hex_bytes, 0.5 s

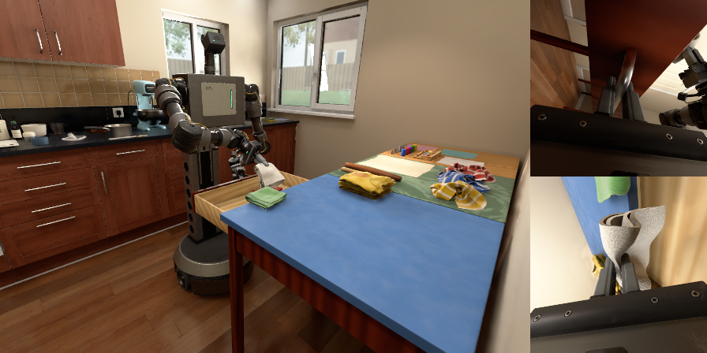R 7 332 1111, 68 49 -55, -36 87 32, 9. L -119 509 1329, 25 9 -96, 6 -99 -8, 12. Base. Camera 1266, 1 33 94, 100 -2 0

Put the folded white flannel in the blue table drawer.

8169A493982F8057F3F26800800800800800800FFD800800800
